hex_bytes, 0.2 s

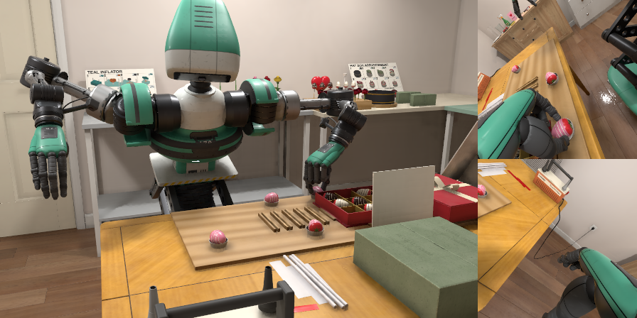R -409 301 931, 0 100 0, 34 0 -94, 96, tips 15 -12 123, 21 106 124, 4 106 125, -13 107 122, -28 104 102. L 222 395 1170, 0 100 0, 88 0 47, 15, tips 15 -25 124, 15 -68 126, 6 -43 74, -10 -40 66, -21 -39 59. Base. Camera 435, 0 25 97, 100 1 0

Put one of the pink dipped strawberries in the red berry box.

800800800800800800000800800800800800800800800800800800800800800800800800800800800800FFF8077EB7F680681D7F28008008008008007F4800800800800800800
